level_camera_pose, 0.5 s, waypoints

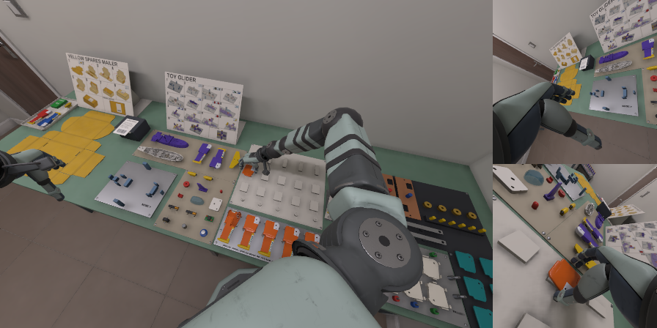R 13 727 490, -4 100 -1, -92 -3 38, 58, tips 13 3 105, 20 74 105, 5 75 105, -8 34 55. L -425 359 213, 0 100 0, 52 0 -85, 81, tips 13 10 103, 18 -89 104, 3 -89 105, -11 -90 102. Base. Head -31 54. Camera 748, 0 81 58, 100 0 0
R503682372496600499408497538058t500500500i500500500m500500500r500500500 L394590303500600500552500415081t500500500i500500500m500500500r500500500 B500500500 E500500

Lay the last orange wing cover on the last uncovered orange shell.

R503684373496600500408497539044t500505500i500493500m500491500
